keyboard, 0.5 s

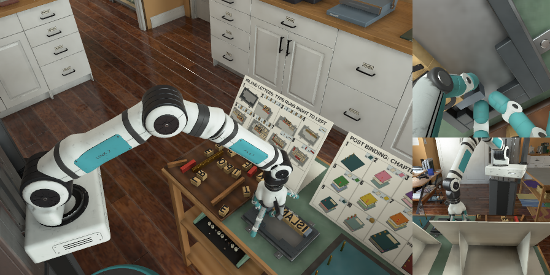R 163 1023 714, -5 100 6, -65 -8 75, 20, tips 0 -19 147, 112 -36 130, 9 14 146, -11 15 147, -111 -36 130. Base. Camera 1057, -3 68 73, 100 5 0

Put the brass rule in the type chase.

> a14 r1 w8 i7 j6 index 1 -1 -1 middle 0 -1 -1
